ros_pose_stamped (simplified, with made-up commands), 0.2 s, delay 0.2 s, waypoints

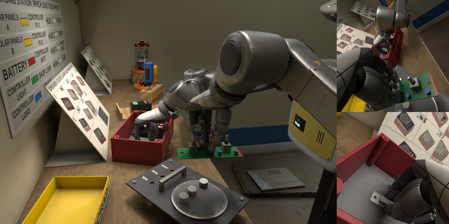R 644 -129 843, 9 -2 -100, 97 -22 9, 8, tips 16 36 134, 26 59 135, 7 61 136, -11 47 60. L 491 184 1014, 0 0 -100, -34 94 0, 8, tips 17 -38 133, 26 -65 135, 7 -61 133, -11 -46 60. Base. Camera 615 645 1271, -7 -93 -36, -100 6 2
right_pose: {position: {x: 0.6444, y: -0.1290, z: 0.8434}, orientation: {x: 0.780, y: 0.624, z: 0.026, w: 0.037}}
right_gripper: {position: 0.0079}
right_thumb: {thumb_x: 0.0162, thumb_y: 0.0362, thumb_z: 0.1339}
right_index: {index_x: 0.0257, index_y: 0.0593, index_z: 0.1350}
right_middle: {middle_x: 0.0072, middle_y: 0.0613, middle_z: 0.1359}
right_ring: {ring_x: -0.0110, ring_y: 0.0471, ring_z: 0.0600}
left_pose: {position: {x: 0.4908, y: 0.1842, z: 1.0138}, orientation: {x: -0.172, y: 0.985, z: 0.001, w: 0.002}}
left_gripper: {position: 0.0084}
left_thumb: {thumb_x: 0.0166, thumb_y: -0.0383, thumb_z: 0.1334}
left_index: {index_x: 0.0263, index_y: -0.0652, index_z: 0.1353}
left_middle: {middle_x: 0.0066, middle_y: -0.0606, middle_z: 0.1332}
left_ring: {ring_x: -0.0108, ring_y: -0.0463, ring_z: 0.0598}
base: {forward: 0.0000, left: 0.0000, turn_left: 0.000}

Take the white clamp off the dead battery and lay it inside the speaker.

right_pose: {position: {x: 0.6448, y: -0.1284, z: 0.8423}, orientation: {x: 0.781, y: 0.624, z: 0.023, w: 0.033}}
right_gripper: {position: 0.0114}
right_thumb: {thumb_x: 0.0161, thumb_y: 0.0347, thumb_z: 0.1340}
right_index: {index_x: 0.0251, index_y: 0.0618, index_z: 0.1354}
right_middle: {middle_x: 0.0071, middle_y: 0.0635, middle_z: 0.1359}
right_ring: {ring_x: -0.0109, ring_y: 0.0462, ring_z: 0.0600}
left_pose: {position: {x: 0.4908, y: 0.1835, z: 1.0137}, orientation: {x: -0.172, y: 0.985, z: 0.001, w: 0.002}}
left_gripper: {position: 0.0000}
left_thumb: {thumb_x: 0.0116, thumb_y: -0.0545, thumb_z: 0.1274}
left_index: {index_x: 0.0228, index_y: -0.0494, index_z: 0.1291}
left_middle: {middle_x: 0.0069, middle_y: -0.0601, middle_z: 0.1335}
left_ring: {ring_x: -0.0108, ring_y: -0.0462, ring_z: 0.0601}
base: {forward: 0.0001, left: 0.0003, turn_left: 0.000}
